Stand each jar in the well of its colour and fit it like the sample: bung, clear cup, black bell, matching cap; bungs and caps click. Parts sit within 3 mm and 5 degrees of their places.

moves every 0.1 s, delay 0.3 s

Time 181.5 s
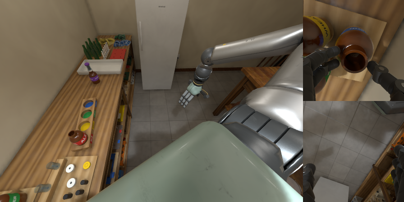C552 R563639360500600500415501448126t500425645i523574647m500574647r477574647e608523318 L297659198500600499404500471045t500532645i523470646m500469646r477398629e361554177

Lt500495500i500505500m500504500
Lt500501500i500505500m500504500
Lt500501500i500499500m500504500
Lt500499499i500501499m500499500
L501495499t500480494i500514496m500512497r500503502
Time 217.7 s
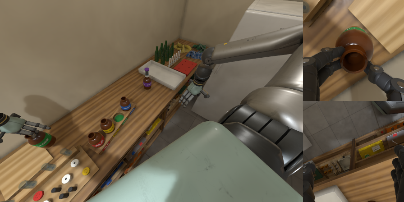C552 R564638359501600500414501448126t500425645i523574647m500574647r477574647e608523316 L327646306500600500400500491028t500523644i523478646m500478646r477418643e371551249

L541484532500502500500
L543485530500502500500
L544485528500502500500
L544486525500502500500e525494522
L546485523500502500500e524491520
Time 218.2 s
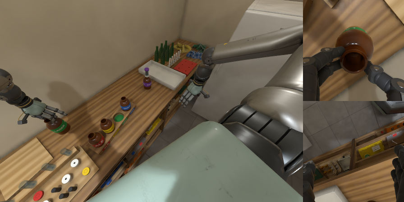C552 R564638359500600500414501448126t500425645i523574647m500574647r477574647e608523316 L349638328500600500400500495028t500523644i523478646m500478646r477422645e383548264

L547485521500502499500e525490519
L548485519500502499500e525492518
L548485517500502500500e527492517
L549486515500502500500e525489515
L550486513500502500500e527491515
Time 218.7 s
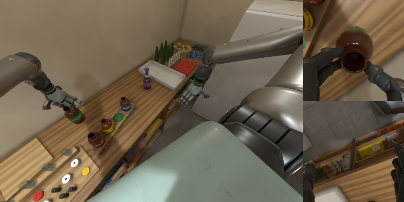C552 R564638359500600500414501448126t500425645i523574647m500574647r477574647e608523316 L371633341500600500400500498028t500523644i523478646m500478646r477422645e392544271

L550485511500502500500e528489514
L551486509500502500500e527488512
L549489507500502500500e526495512
L548497504e525502512
L542510503500501499500e523508511
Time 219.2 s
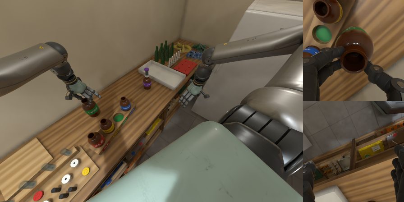C552 R563638359500600500414500448126t500425645i523574647m500574647r477574647e608523316 L398627351500600500400500502028t500523644i523478646m500478646r477422645e403537277

L536523501e522517511
L529532500500501500500e519522510
L523535499500501500500e518525509
L517533498e517525507
L512525498
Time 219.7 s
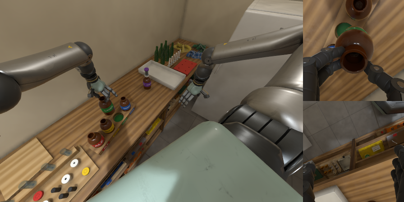C552 R563638359500600500414500448126t500425645i523574647m500574647r477574647e607523316 L422630355500600500400500504028t500523644i523478646m500478646r477422645e413539282

L507515497
L503504497
L500498497
hold
hold
